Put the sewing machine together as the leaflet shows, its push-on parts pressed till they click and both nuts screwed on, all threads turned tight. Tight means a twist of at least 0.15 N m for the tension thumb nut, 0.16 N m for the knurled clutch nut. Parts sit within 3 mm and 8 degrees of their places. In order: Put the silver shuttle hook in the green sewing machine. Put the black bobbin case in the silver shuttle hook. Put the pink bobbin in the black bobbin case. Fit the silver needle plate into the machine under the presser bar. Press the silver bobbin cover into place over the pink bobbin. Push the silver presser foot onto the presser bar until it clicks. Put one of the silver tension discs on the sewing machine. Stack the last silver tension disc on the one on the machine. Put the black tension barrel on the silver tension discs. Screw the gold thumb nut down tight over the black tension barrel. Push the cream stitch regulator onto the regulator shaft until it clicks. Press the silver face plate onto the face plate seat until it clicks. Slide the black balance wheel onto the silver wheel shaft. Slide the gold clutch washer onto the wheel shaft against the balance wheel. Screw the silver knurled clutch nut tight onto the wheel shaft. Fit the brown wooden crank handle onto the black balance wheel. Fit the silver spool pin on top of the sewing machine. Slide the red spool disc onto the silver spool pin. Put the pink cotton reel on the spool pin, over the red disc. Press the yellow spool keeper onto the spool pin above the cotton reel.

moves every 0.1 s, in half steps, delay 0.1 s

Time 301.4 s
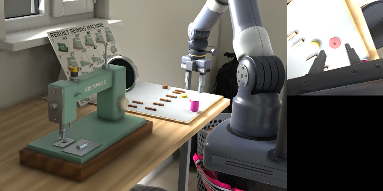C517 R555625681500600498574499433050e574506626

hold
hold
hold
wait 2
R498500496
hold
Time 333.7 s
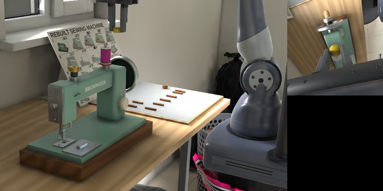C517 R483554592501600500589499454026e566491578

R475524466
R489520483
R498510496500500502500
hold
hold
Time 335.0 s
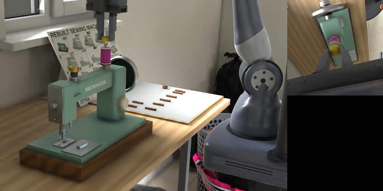C517 R477559584500600500589500454026e561492577

hold
R502502500
R502506502
R500508502498500500500
R500508502
R502510502
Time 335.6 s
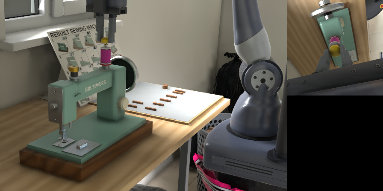C517 R477561585500600499589499454026e560493577

R502510502
R502510502
R502508502
R502506502
R502504502
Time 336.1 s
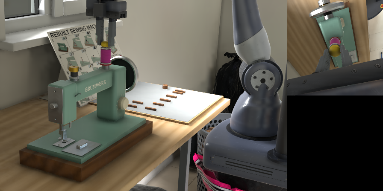C517 R477563585500600499589499454026e560493577

R502502500
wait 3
R502502502
R502504500
R502506500
R502510500
R502510500
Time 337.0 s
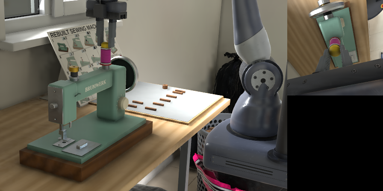C517 R477564585500600499589500454026e560493577

hold
hold
hold
R500504500
R502498500500500500511
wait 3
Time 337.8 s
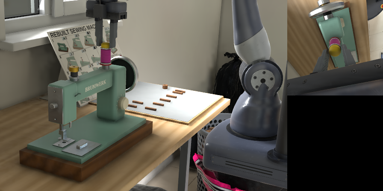C517 R477564584500600499589499454038e560493577

hold
hold
R500492502
R500482502
R502470500
R506460500
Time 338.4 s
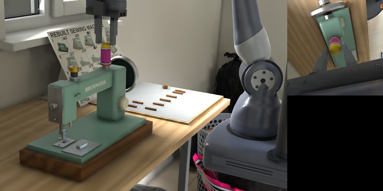C517 R477562584500600499589499454037e560493577

R514448497
R519442492
R525444488
R527450488498498498500
R521462490
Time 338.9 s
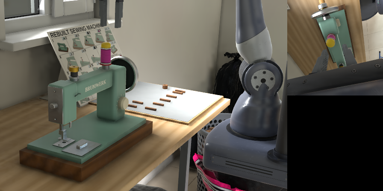C517 R481548582500600499589500454037e565491576

R514478495500500500500
R508490497
hold
hold
hold
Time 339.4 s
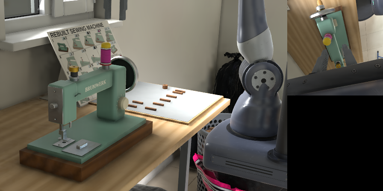C517 R484543581500600499589499455037e568490575

hold
hold
hold
hold
hold
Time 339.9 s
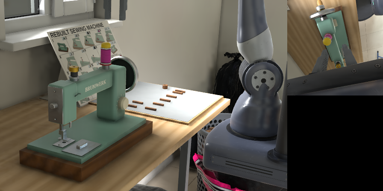C517 R484543581500600499589499455037e567490575

hold
hold
hold
hold
hold
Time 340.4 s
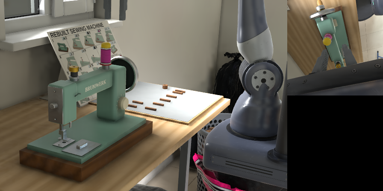C517 R484543581500600499589499455037e567490575

done
